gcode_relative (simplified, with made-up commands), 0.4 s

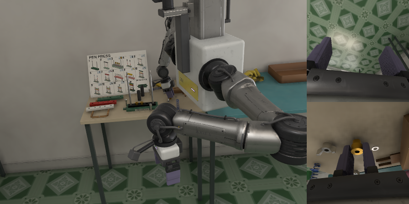R -28 -574 790, -23 14 -96, -51 -86 0, 21. L 340 420 1049, 0 0 -100, 0 -100 0, 94. Base. Camera 545 1091 1628, -23 -86 -45, -95 30 -8

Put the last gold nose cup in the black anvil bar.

T1 G91 G1 X-7.9 Y-27.2 Z72.6 A-0.1 B-0.1 C-1.0 S0.0
